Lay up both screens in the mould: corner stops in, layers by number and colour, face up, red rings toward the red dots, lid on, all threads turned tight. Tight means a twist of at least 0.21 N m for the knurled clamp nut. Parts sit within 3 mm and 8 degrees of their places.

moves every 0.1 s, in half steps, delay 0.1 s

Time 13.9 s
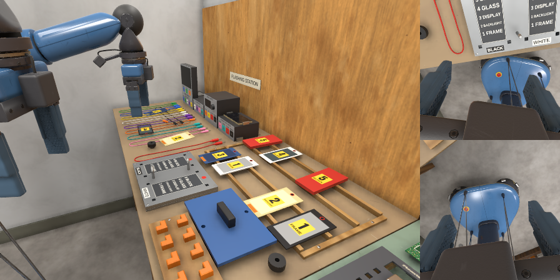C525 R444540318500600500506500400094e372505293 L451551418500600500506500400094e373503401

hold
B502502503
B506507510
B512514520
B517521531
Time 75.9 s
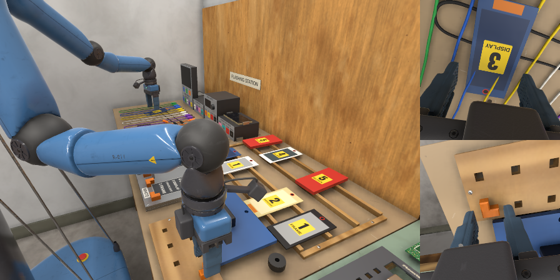C525 R499594325500600500459500591035e424543352 L420597575500600500561500421078e380517509

R500502500
R500510500
R497518501
R497522501
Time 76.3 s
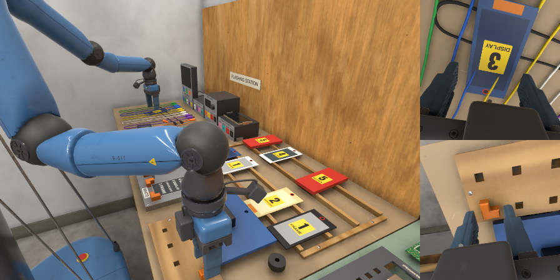C525 R499595325500600500459500591035e424543352 L420597575500600500561500421078e380517509

R500520500
R500512500
hold
hold
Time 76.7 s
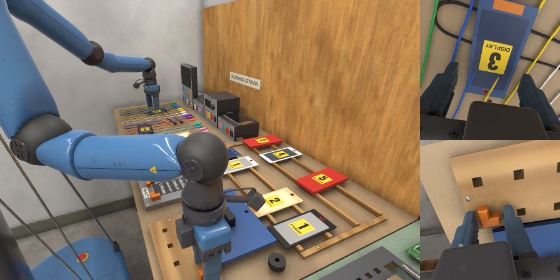C525 R499599325500600500459500591035e423544352 L420597575500600500561500421078e380517509

R498500499500500500477
hold
hold
R500498500
hold
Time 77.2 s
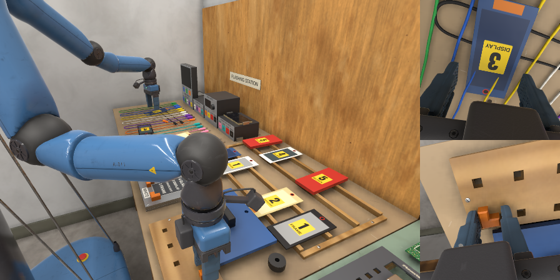C525 R498599325500600500459500591024e423544352 L420597575500600500561500421078e380517509

hold
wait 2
R500486500
R500472506500498500500
R492468538500486500500
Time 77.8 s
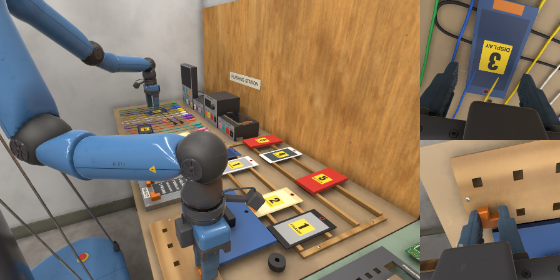C525 R498599325500600500459500591023e423544352 L420597575500600500561500421078e380517509

R484472573500470500500
R481478598500460500500
R479484608502458501500
R478488612502456501500
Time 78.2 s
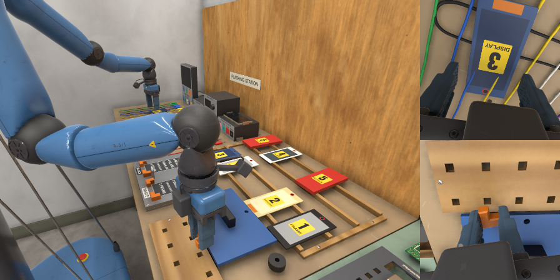C525 R496592339500600499442501581023e418545356 L420597575500600500561500421078e380517509

R476488611502456501500
R478488612502456501500
R478488612502454501500
R478488612502454501500
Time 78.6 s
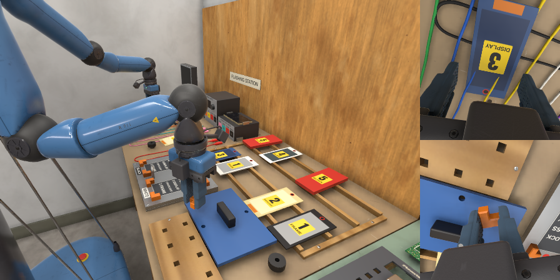C525 R491589364500600499418500558023e412546360 L420597575500600500561500421078e380517509

R478488612502456501500
R478488612502456501500
R479488612502456501500
R479488612502454501500
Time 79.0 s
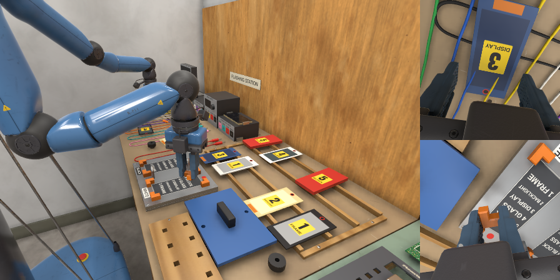C525 R486586388500600499404500527023e412546363 L420597575500600500561500421078e380517509

R478488612500454500500
R479488614500456500500
R479490612502456501500
R481496604502458501500
